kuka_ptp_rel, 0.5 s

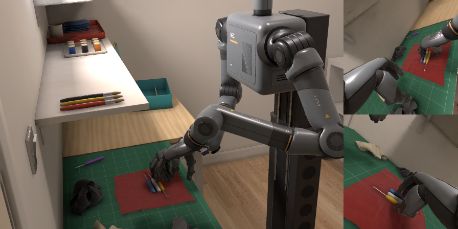R joints -8 13 -53 95 -52 -52 74, 443 -2 822, 31 0 -95, 95 3 31, 27, tips 16 25 123, 25 68 124, 6 69 124, -15 69 121. L joints -10 40 -17 133 36 -68 -1, 438 193 944, 0 0 -100, -80 60 0, 50, tips 17 -13 124, 27 -80 125, 6 -80 125, -16 -80 121. Torso joints 757. Base. Camera 732 1206 1581, -25 -89 -38, -95 29 -6

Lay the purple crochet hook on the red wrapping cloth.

R: PTP_REL {A1 -0.71, A2 0.17, A3 0.86, A4 2.10, A5 0.76, A6 -1.18, A7 -1.08}
R: GRIP(30.1)
R: SET_thumb({thumb_x 0.0, thumb_y -1.6, thumb_z 0.0})
R: SET_index({index_x 0.0, index_y 1.2, index_z 0.0})
L: GRIP(49.8)
